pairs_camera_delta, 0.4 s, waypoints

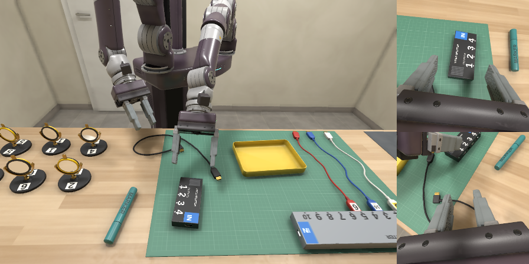R -156 -26 615, 43 90 -5, -77 34 -54, 36. L -12 72 532, -9 97 -24, -99 -8 7, 84. Camera 1305, 3 -81 -58

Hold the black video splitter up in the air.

R: position x=+0 y=+10 z=+7 | L: position x=-1 y=+10 z=+7
